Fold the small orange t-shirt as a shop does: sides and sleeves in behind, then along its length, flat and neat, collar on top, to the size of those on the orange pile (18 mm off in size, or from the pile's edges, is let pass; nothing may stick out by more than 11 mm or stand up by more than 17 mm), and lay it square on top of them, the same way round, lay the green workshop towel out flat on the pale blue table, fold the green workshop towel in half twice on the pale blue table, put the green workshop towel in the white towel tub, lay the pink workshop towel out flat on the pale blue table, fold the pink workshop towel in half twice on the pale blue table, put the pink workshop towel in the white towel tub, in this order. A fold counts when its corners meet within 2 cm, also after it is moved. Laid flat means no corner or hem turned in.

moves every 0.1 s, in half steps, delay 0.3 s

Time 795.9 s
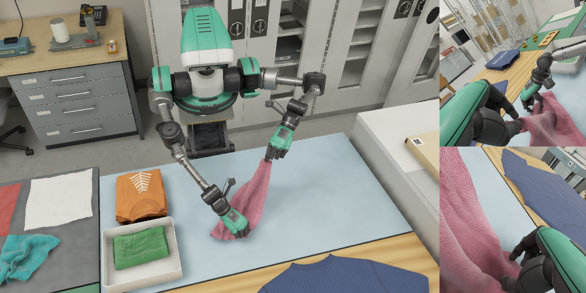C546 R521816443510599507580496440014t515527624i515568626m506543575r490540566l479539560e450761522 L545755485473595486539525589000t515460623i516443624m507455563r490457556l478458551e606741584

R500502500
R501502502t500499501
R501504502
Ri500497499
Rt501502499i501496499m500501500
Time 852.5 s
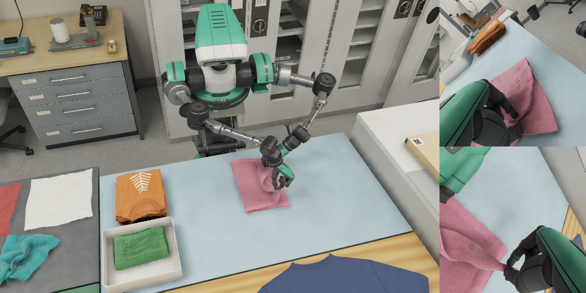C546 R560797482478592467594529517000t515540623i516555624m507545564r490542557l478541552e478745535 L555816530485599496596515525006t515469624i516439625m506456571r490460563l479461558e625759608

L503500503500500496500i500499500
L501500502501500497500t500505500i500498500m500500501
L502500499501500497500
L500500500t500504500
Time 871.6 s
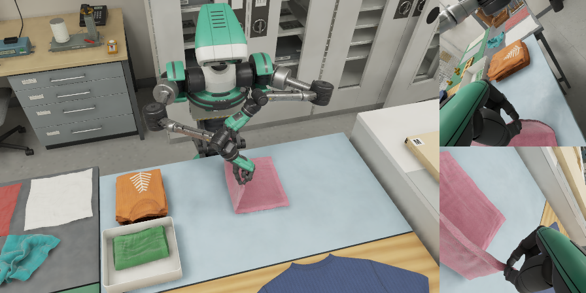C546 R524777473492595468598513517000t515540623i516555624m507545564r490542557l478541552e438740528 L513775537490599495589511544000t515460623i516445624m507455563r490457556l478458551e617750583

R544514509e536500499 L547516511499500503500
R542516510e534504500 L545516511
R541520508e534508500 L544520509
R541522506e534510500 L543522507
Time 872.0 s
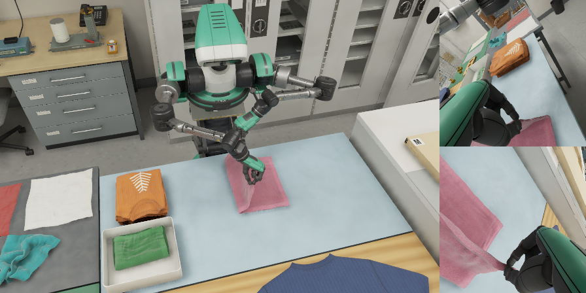C546 R534780474492595468598514517000t515540623i516555624m507545564r490542557l478541552e446740528 L523778539487599494589514544000t515460623i516445624m507455563r490457556l478458551e622751595

R539526507e534510500 L541528508
R537528508 L540530509
R537530508 L538532510
R537534508 L537534508500500500500
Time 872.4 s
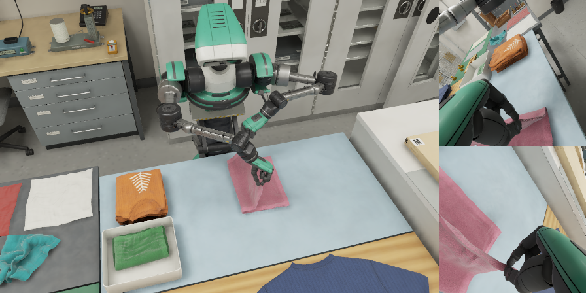C546 R542784476492595468598514517000t515540623i516555624m507545564r490542557l478541552e453742528 L532782540487599494589515544000t515460623i516445624m507455563r490457556l478458551e625752605

R537534508 L537534508
R534534507 L536534506499500503500
R532534507 L535534508497500503500
R530532506 L531534508
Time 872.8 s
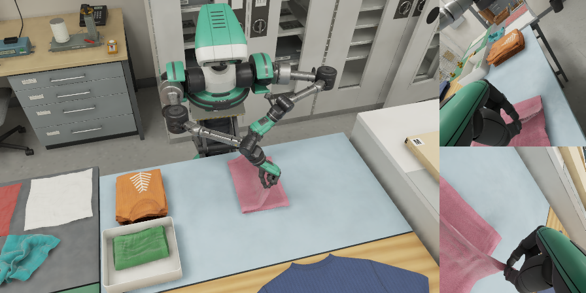C546 R550791477493595468598513517000t515540623i516555624m507545564r490542557l478541552e459745529 L539789542487599494589515544000t515460623i516445624m507455563r490457556l478458551e626752614

R525530506 L526532507499500503500
R518524504 L520526503500500504500
R514516503 L516518503
R507508502 L507508502
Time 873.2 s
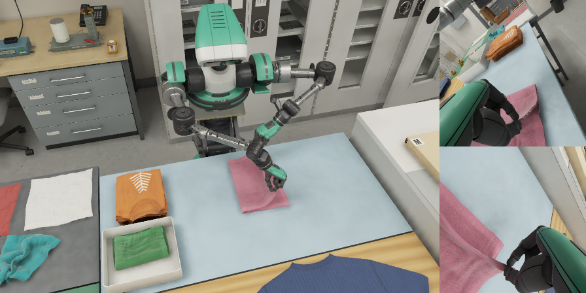C546 R556797479493595468598513517000t515540623i516555624m507545564r490542557l478541552e465748530 L546796543485599493588517543000t515460623i516445624m507455563r490457556l478458551e627751622

L503502501
hold
hold
R500500500
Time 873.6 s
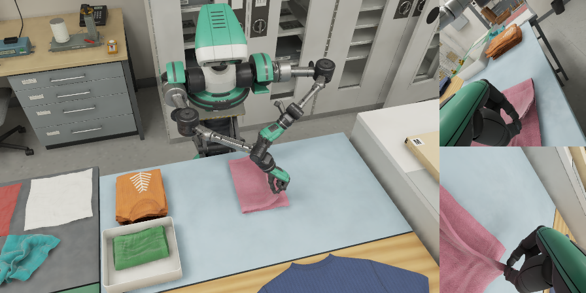C546 R558800479493594468598513517000t515540623i516555624m507545564r490542557l478541552e467750530 L548799544483598492588519543000t515460623i516445624m507455563r490457556l478458551e626751624

hold
R503502501 L501502502
R505504502 L504504500
R510508503502500499500 L509510501
R513512501 L511512502
R516514503501500497500 L514516503
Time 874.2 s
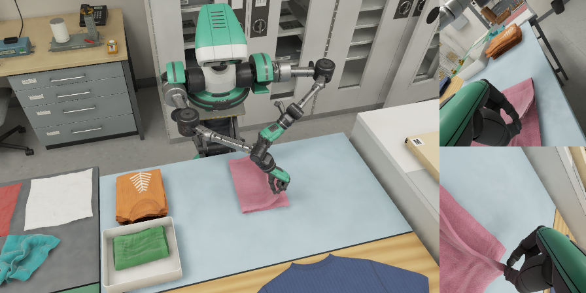C546 R559801479493594468598513517000t515540623i516555624m507545564r490542557l478541552e468750531 L549800544483598492588519543000t515460623i516445624m507455563r490457556l478458551e626751625

R518516504 L514518503
R516518503 L514520503497500499500
R517520505501500497500 L514520503
R516520503 L514520503
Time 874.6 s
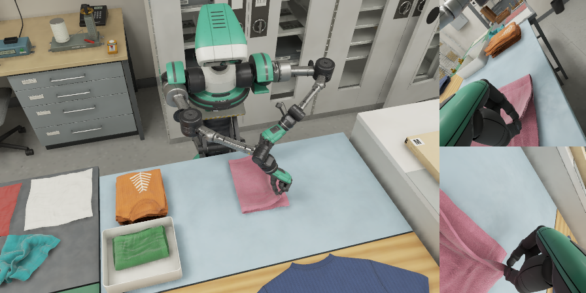C546 R562804480494595469598512517000t515540623i516555624m507545564r490542557l478541552e471752532 L551803544483598492588519543000t515460623i516445624m507455563r490457556l478458551e626750626

R516520503 L514522503
R514520503499500498500 L512522504
R514520503500500496500 L512522504
R511520502 L511520502
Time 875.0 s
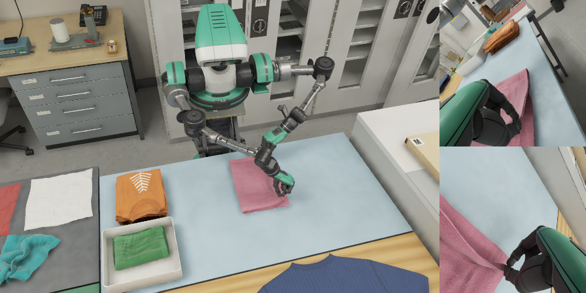C546 R565808480495595470598511517000t515540623i516555624m507545564r490542557l478541552e475754534 L554807544483598491588519543000t515460623i516445624m507455563r490457556l478458551e626750628

R509518501 L509520501
R507514502499500498500 L507516502
R507510502 L505512502
R503506501
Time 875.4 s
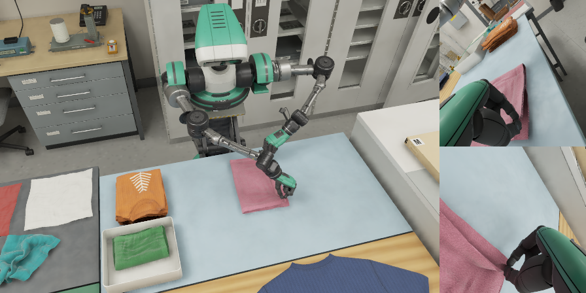C546 R568812481497595470598509517000t515540623i516555624m507545564r490542557l478541552e477757535 L556811545483598491588519543000t515460623i516445624m507455563r490457556l478458551e626750629

hold
hold
hold
R500500500 L501500502
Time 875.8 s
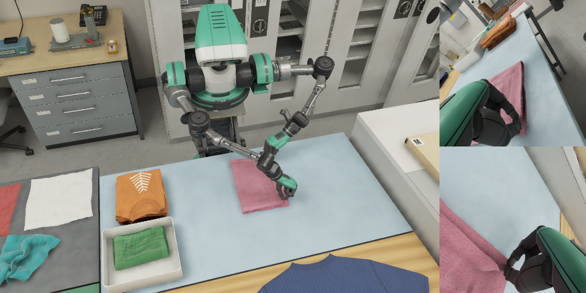C546 R569814481497595470598508517000t515540623i516555624m507545564r490542557l478541552e478758535 L557813545483598491588519543000t515460623i516445624m507455563r490457556l478458551e626750629

L501502504
R503500501 L504504505
L505504507
R501502502 L505504507
R501502502 L505504507
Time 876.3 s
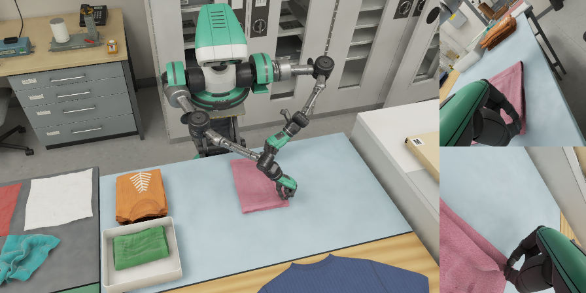C546 R569814481497595470598508517000t515540623i516555624m507545564r490542557l478541552e478758536 L557813546483598491588519543000t515460623i516445624m507455563r490457556l478458551e626750629

L505504507
L504502505
hold
hold
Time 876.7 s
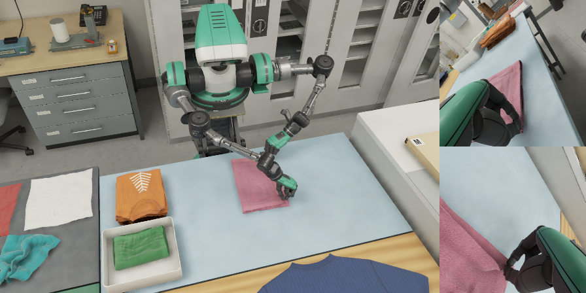C546 R569814481497595470598508517000t515540623i516555624m507545564r490542557l478541552e478758536 L559814547483598491588519543000t515460623i516445624m507455563r490457556l478458551e626749631

hold
L501500502t501488496
Lt501489496i502510496
hold
R500500500499500498500t500501500i500499500m500500502r500499502l501500502 Lt501494498i501507498m500500502r500501502l500500501
Rt500496501i499503501m500499505r500499504l501498503 L503498501502500499500t500502500i499499500m500501507r500501504l500501503
R500500500t500492501i499506501m500499508r500499507l500499504 Lt500507501i499494501m500500507r500503507l501502507
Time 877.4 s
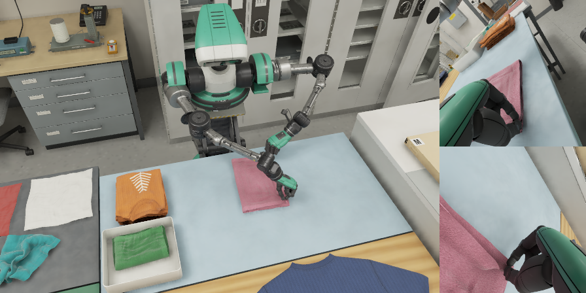C546 R569814481497595470598508517000t515540623i516555624m507545564r490542557l478541552e478758536 L559814547483598491588519543000t515460623i517445624m507455563r490457556l478458551e626749631

Ri499506501m500500504r500499506 Lt500507501i499494501m499501508r500502507
R501498502t500494501i499505501m500500502r500499505l500500502 Lt500508501i499493501
Rm500500502r500500502l501500502 Lt500504501i500497501m500501503l500500502
Rm500500503 Li500498500m500500502r500500502
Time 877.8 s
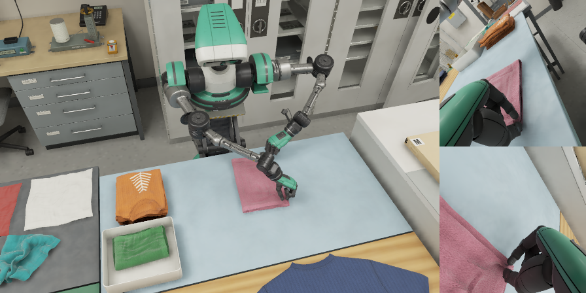C546 R569814481498595469598507517003t515534624i516560625m507544571r490541564l478540556e478758536 L559814547483598492588518543002t515465624i516440625m506456571r490460563l479461557e626749631

Rt500498500i500501500l500500502 Lt500502500i500498500
R500496500t500498500i500502500e503490501 L500498500
R500494500t500499500i500501500 L503494501
R500490500t500498500i500502500 L503490501t500502500i499498500
R499490503l501500500 L501488502t500502500i499497500
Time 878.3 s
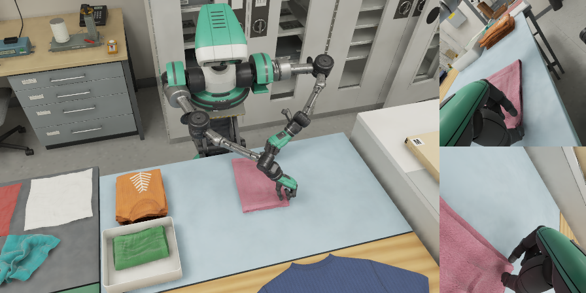C546 R569814481498595470598507517009t515530625i515563626m507544574r490540566l478539559e478758536 L559814547483598492588518543009t515470624i516436625m506457575r490460566l479461559e626749631

R498480501t500497500i500503500 L498480501t500502500
R498472501t500499500i500501500 L500474500t500502500i500498500
R497464499t500498500i500502500 L500464500
R498462501t500499500 L500464500501500502500
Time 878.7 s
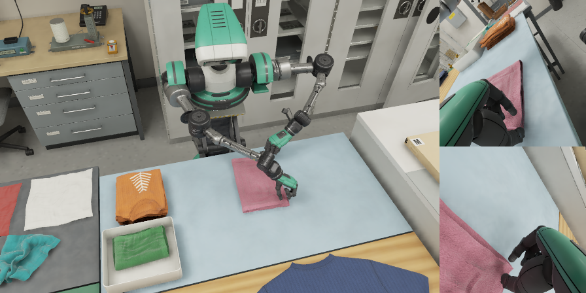C546 R569812481498595469598508517012t515528625i515565626m507544574r490540566l479539559e477756535 L560812548483598492588518543012t515472624i515434626m506456575r490460566l479461559e625748632

R498474501 L500474500
hold
R500500500 L500498500
hold
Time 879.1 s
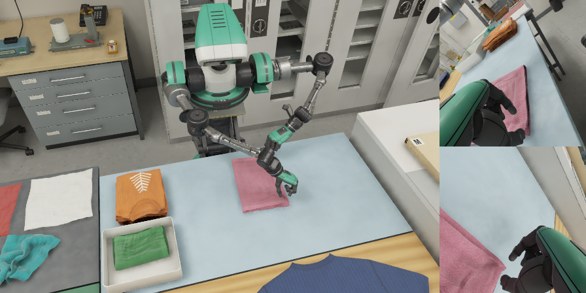C546 R569806481498595469598507517014t515526625i515567626m507544574r490541566l479539559e477753534 L560806547483598492588519543014t515474624i515433626m506456575r490460566l479461559e625747633

R500498500
R494496500502502499500 L499498498500498500500
R487494499504506499500 L502494493502496499500
R477492496506514500500 L504490488502492499500i500499500
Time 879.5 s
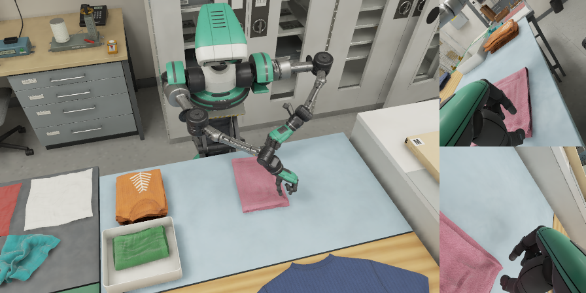C546 R569805481498595470598507517015t515526625i515568626m507544574r490541566l479539559e477753535 L560805547483598492588519544014t515474624i515433626m506456575r490460566l479461559e625747633

R468488495508520499500 L506486483504488500500
R459484494512524498500t500499500 L507486478506484500500t500501500
R455482493514526497500 L507484474507482502500
R452482492516530498500t500499500i499501500e452480486 L508482469507482502500
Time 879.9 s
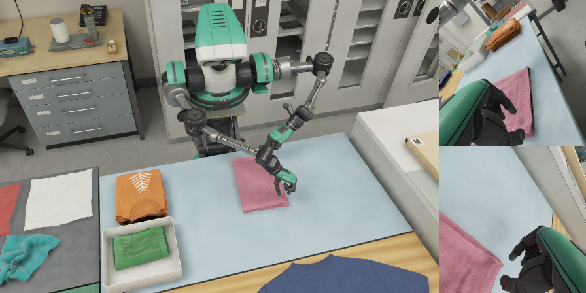C546 R566804481497596473599507511015t515526625i515568626m507544574r490541566l479539559e472752532 L560804546483598493586518547014t515474624i515433626m506456575r490460566l479461559e625747633

R452484492515530499500 L509484467506480500500
R454486491515530499500t501499500i500502500 L508486465508480499500t500501500i499498500
R455490493516530498500t500499500 L507488466506480500500
R457492493516530496500t500499500 L508490463507480502500
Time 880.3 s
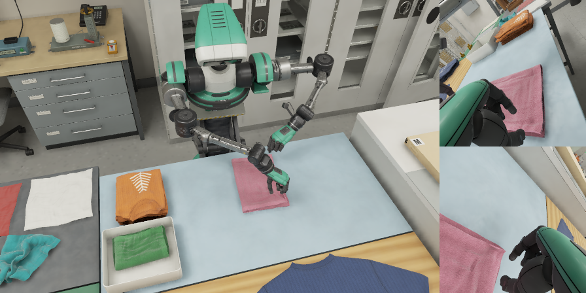C546 R557801480494598483600505493016t515525625i515568626m507544574r490541566l479539559e462749529 L562801540483598496580516558015t515475624i515432626m506456575r490460566l479461559e626748629

R459494492514530497500t500499500 L508494463507480502500i500499500
R459496492513530495500t500499500 L509498460507478502500t500501500
R459498492512532493500 L508500459505476502500
R456500491509532490500t500499500i500501500e448488498 L507500457505472502500t501502500i500499500
